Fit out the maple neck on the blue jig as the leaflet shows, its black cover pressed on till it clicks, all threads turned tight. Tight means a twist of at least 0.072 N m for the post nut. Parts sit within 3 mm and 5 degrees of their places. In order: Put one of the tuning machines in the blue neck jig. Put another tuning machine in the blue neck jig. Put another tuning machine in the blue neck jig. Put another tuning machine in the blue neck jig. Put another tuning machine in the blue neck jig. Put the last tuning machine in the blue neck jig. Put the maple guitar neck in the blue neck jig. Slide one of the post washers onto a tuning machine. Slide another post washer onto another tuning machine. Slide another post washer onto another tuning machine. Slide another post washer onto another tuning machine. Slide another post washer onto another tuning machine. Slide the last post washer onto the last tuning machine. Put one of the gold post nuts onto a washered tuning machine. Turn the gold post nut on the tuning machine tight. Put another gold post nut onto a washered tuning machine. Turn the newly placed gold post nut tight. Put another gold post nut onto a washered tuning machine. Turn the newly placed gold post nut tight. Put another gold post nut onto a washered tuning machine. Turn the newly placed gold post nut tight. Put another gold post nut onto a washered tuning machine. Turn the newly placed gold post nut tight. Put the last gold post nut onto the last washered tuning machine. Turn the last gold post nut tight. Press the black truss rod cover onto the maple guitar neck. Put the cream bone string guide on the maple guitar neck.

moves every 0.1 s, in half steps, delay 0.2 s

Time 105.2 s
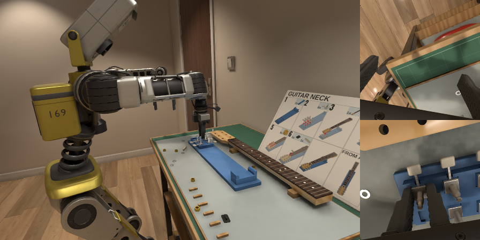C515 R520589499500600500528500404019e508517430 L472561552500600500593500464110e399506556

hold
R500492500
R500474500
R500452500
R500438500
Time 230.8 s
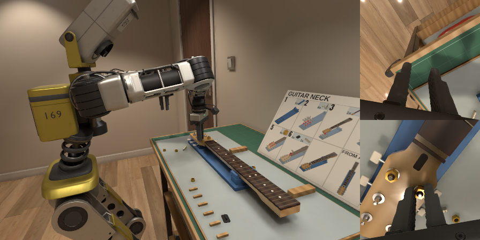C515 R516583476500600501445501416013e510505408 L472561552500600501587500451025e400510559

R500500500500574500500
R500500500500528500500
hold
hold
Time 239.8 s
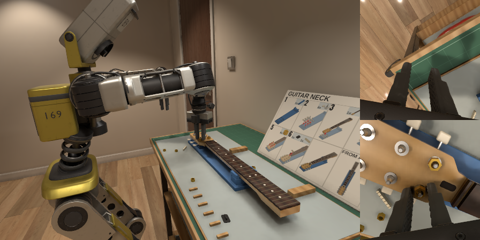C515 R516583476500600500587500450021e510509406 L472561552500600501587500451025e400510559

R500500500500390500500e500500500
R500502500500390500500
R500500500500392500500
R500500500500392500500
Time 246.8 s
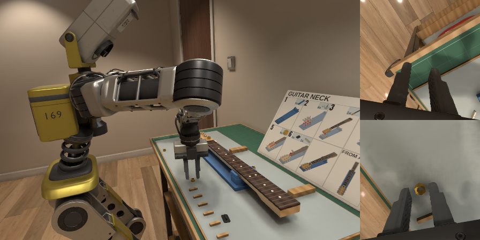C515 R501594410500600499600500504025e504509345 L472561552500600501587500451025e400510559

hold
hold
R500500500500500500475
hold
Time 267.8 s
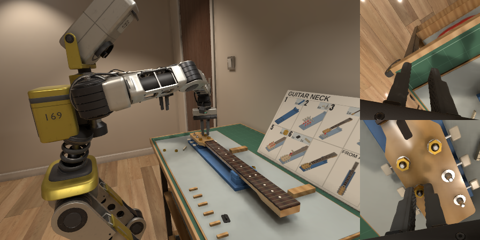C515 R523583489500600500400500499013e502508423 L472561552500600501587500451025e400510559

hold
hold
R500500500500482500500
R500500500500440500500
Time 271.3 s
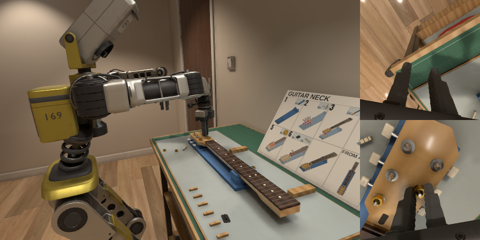C515 R523583489500600500549500587013e504515420 L472561552500600501587500451025e400510559

R500500500500596500500
R500500500500608500500
R500500500500610500500
R500500500500610500500
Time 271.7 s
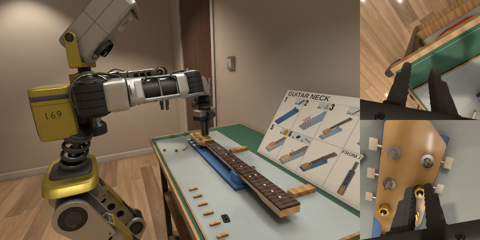C515 R523583489500600500580500560013e504514421 L472561552500600501587500451025e400510559

R501500501499608499500
R501500501499608499500
R501500501501610499500
R501500501501610499500e499488501
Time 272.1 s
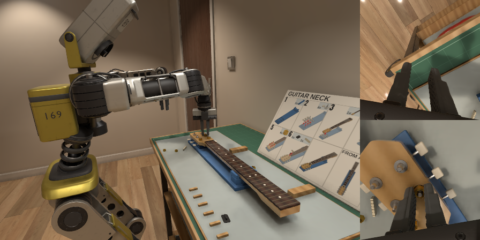C515 R523583489500600500598500481013e504513421 L472561552500600501587500451025e400510559

R501500501500610500500
R501500501500610500500
R501500501501608499500
R501500501500608497500
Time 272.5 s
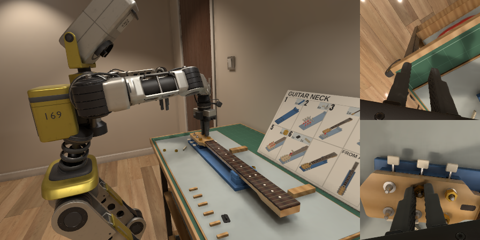C515 R523583489500600500551500414013e503512422 L472561552500600501587500451025e400510559

R501500501500610500500
R501500501500610500500
R501500501499610499500
R501500501499610499500
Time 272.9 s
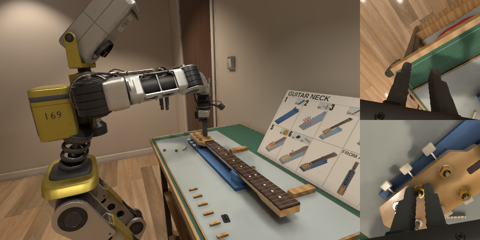C515 R523583489500600500470500405013e503511422 L472561552500600501587500451025e400510559

R500500500501594499500
R500500500501552499500
hold
hold
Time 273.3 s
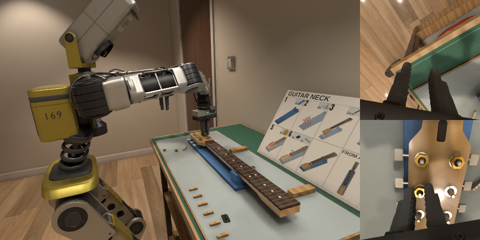C515 R523583489500600500412500453014e503509422 L472561552500600501587500451025e400510559

R500500500500502500511
hold
hold
hold
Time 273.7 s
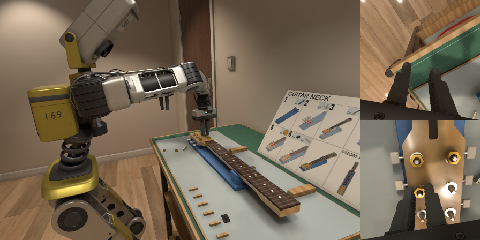C515 R523583489501600500409500459014e503509422 L472561552500600501587500451025e400510559

hold
R501486499
R504468493
R518468472500486500500e512470472
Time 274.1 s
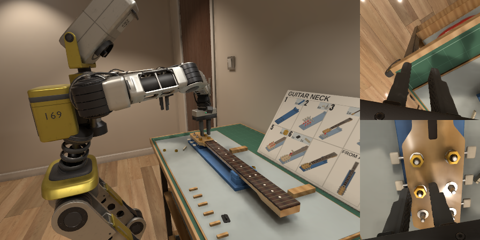C515 R523583489501600500408500460025e503509422 L472561552500600501587500451025e400510559

R533478444500468500500
R543488426500442503500
R546496421500420503500
R545500425500408500500
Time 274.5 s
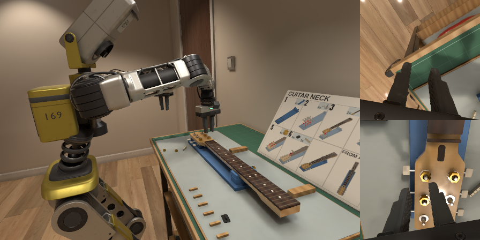C515 R528577480501600500417501444025e506503416 L472561552500600500587500451025e400510559

R540500429500406500500
R537502435500406500500
R537502438500404500500
R536500439500404500500
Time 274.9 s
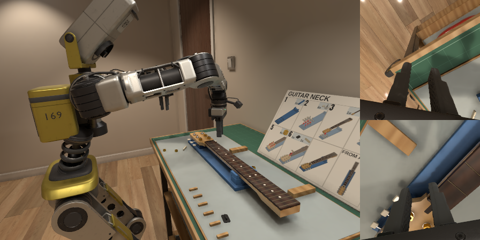C515 R538576463500600500472500404025e512503400 L472561552500600500587500451025e400510559

R536500439500406500500
R536500439499404501500
R536500439499404501500
R537502435500406500500
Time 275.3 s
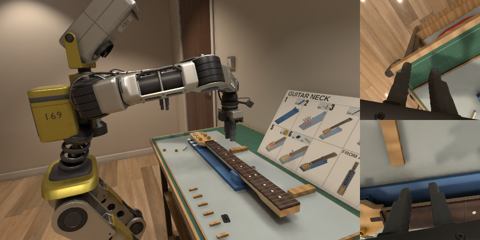C515 R545577450500600500544500410025e514505388 L472561552500600500587500451025e400510559

R539504430500406500500e499504452
R539514433501414501500e500510462
R537524440501426501500e500514470
R527530456500444500500e499518479
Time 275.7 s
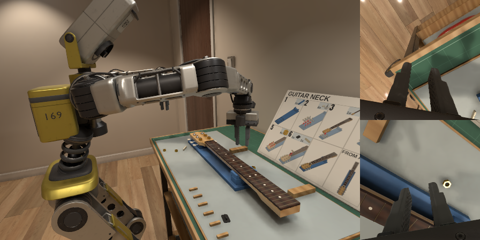C515 R554577435500600500592500461025e514507378 L472561552500600500587500451025e400510559

R515530472499464499500
R507520488500482500500
hold
hold
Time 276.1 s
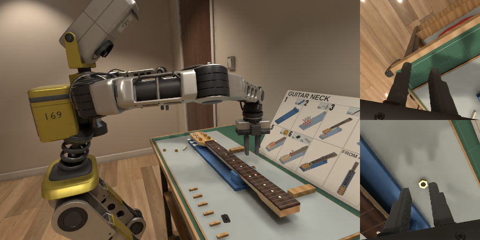C515 R558584426500600500600500497025e514511373 L472561552500600501587500451025e400510559

R500500500
hold
R500512497499500499500
R500528492
R500540489
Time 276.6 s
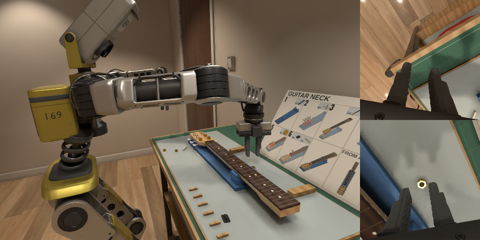C515 R559584426500600500600500498025e514511373 L472561552500600501587500451025e400510559

R502546487501500499500
R500538492
R500528497
R501514501
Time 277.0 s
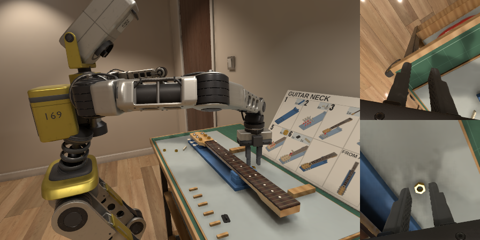C515 R559593423500600500600500498025e514515372 L472561552500600501587500451025e400510559

R499506501
R500500500
hold
R500500500500500500475
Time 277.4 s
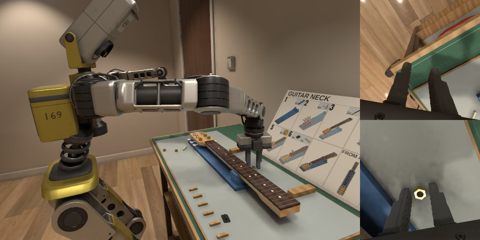C515 R559596423500600500600500498025e514517372 L472561552500600501587500451025e400510559

hold
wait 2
R500498500
R500484500
R500466500
